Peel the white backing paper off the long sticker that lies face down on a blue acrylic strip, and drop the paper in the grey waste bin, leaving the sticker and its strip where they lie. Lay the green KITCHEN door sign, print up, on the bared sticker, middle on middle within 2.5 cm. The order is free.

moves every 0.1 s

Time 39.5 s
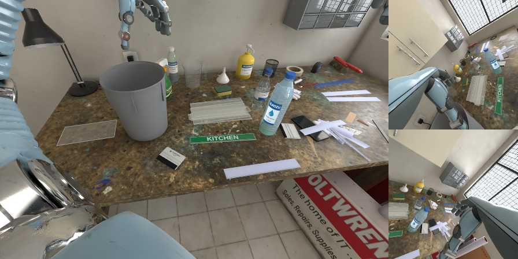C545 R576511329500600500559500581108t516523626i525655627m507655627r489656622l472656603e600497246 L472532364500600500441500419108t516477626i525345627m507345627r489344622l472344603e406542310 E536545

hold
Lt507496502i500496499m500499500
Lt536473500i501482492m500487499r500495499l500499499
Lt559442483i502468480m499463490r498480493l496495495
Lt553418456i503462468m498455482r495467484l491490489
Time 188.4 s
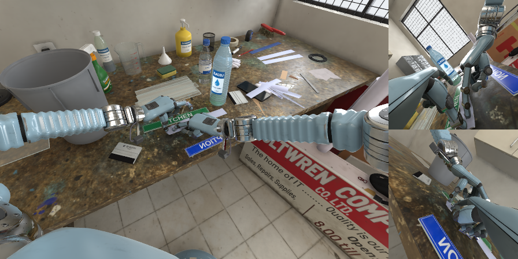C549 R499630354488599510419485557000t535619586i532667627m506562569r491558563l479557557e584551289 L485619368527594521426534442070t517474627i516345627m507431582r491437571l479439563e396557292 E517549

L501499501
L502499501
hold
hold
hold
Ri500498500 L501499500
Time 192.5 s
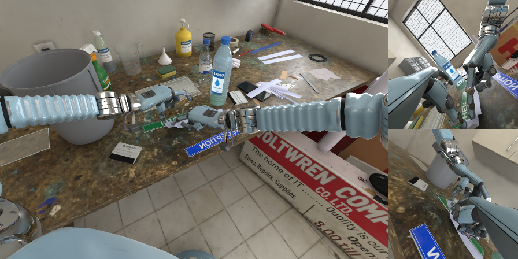C549 R499621354488599509419485557000t535619586i532667628m506562569r491558563l479557557e585542290 L484608370527594521426534442070t517474627i516345627m507431582r491437571l479439563e394548293 E517549

hold
hold
L504504502
L507508503
R502498500 L505510503
R502497500 L503511501
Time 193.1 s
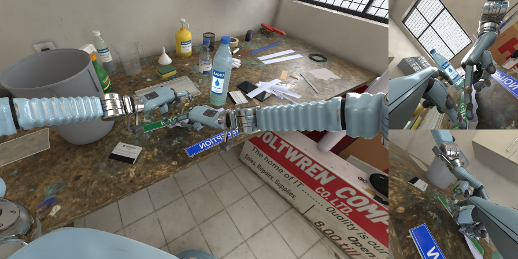C549 R499620354488599509419485557000t535619586i532667628m506562569r491558563l479557557e585542290 L486611371528594521426534442070t517474627i516345627m507431582r491437571l479439563e396550294 E517549

R503496499 L501511500
R503496499 L500511500
R503496500 L500511500
R502497500 L500510500
R502497500 L500508499
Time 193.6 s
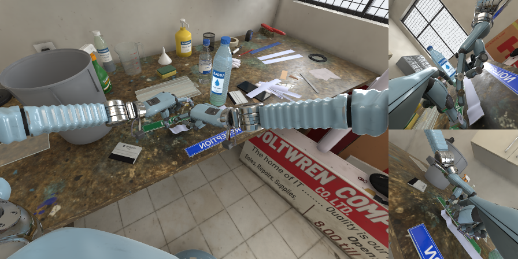C549 R500618354488599509419485557000t535619586i532667628m506562569r491558563l479557557e586540289 L486617371528594521426535442070t517474627i516345627m507431582r491437571l479439563e397555294 E517549

R503496500 L500505499
L500502500
hold
hold
R512499493500503500500 L499487500
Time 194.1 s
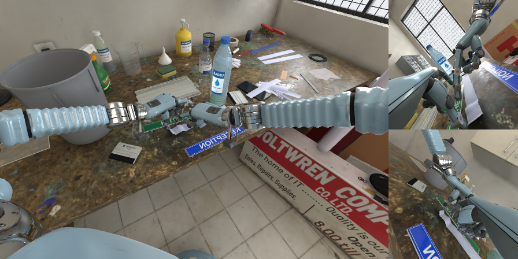C549 R501618354488599509419485557000t535619586i532667628m506562569r491558563l479557557e586539289 L486619371527594521426534442070t517474627i516345627m507431582r491437571l479439563e398557294 E517549

R525498487500506500500 L498475501500501501500
R531498485500507501500 L501474500498503503500
R531499487500507501500 L503482500496504506500
R530499489500508500500 L503489502495504508500
R531498489500508500500 L504494502494504508500
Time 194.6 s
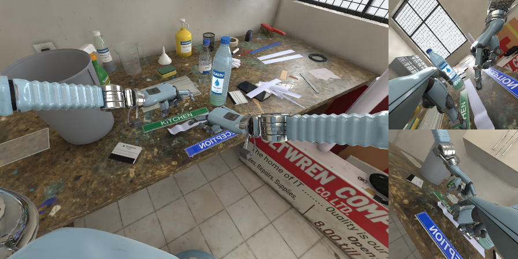C549 R516617347489599511428484567000t535619586i532667628m506562569r491558563l479557557e602542278 L486609371521597515421526445070t517474627i516345627m507431582r491437571l479439563e400538300 E517549

R532498490500507500500 L507498501494505508500
R532499492499507500500 L510503500495505508500
R531500496499509500500e516498481 L512506502495505509500
R531500499500510500500 L513509503495505509500
R532499501500511500500 L516510504495504508500
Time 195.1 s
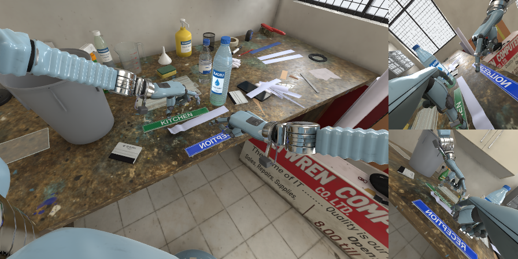C549 R534616344491599513440485578000t535619586i532667628m506562569r491558563l479557557e612543266 L491610372508600504414509451070t517474627i516345627m507431582r491437571l479439563e414522312 E517549

R532500502500511500500 L519511504496504507500
R532500505500511500500 L522511507498502505500
R531500506500510500500 L524512508
R527500506500509499500 L522510508
R521501505500508499500 L518508506500500500500
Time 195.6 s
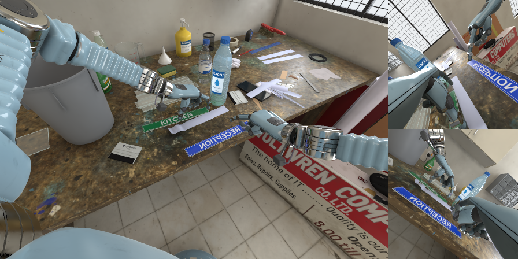C549 R551616347494599514456485589000t535619586i532667628m506562569r491558563l479557557e617544257 L502617376500600500412500453070t517474627i516345627m507431582r491437571l479439563e429522320 E517549

R516500504500506500500 L514506505
R511500503500504500500 L510504503
R506500502 L505501502
hold
hold
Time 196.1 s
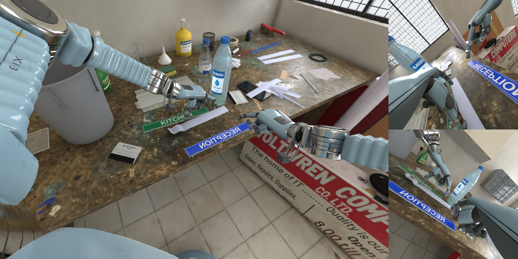C549 R556616348495599514462485591000t535619586i532667628m506562569r491558563l479557557e618545256 L507618378500600500412500453070t517474627i516345627m507431582r491437571l479439563e434524322 E517549

hold
hold
L506508498500496500500
L511517498500491500500
L508518498500493500500
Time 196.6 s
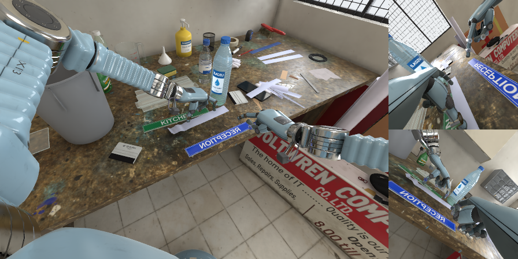C549 R556616348495599514462485591000t535619586i532667628m506562569r491558563l479557557e618545256 L509622377500600499415500448070t517474627i516345627m507431582r491437571l479439563e433528323 E517549

L503513499
L500508499
L500506499
L500503500
hold
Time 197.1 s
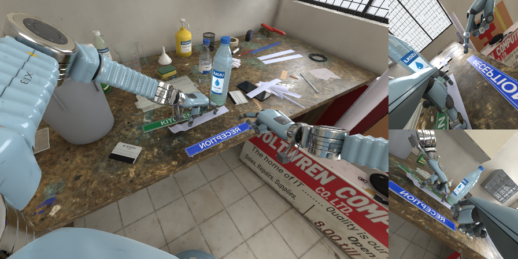C549 R556616348495599514462485591000t535619586i532667628m506562569r491558563l479557557e618545256 L510627377500600500416500446070t517474627i516345627m507431582r491437571l479439563e433533323 E517549

hold
L500500500
hold
hold
L500500499
Lt499504499
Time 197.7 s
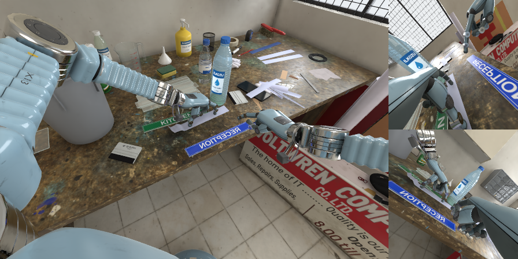C549 R556616348495599514462485591000t535619586i532667628m506562569r491558563l479557557e618545256 L510627377500600500416500446070t517474627i516345627m507431582r491437571l479439563e433534323 E517549

Lt499505499
hold
Lt500505499
hold
Lt500502499
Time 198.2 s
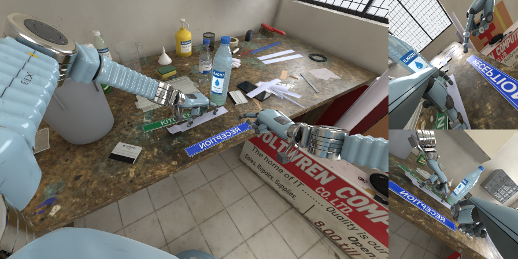C549 R556616348495599514462485591000t535619586i532667628m506562569r491558563l479557557e618545256 L510627377500600500416500446075t516480626i516345627m507431582r491437571l479439563e433534323 E517549

Lt500498500
hold
hold
hold
L499501498500500501500
L493501489500501501500
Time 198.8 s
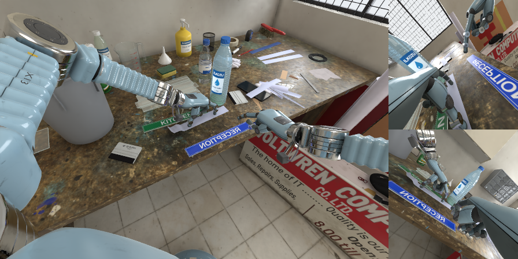C549 R556616348495599514462485591000t535619586i532667628m506562569r491558563l479557557e618545256 L510627377500600500416500446071t516476627i516345627m507431582r491437571l479439563e433533323 E517549

L486500480500502500500t500503499
R499499499 L482500476500502499500
L483500476500502500500
L486500478500503500500t500503499
L488501482
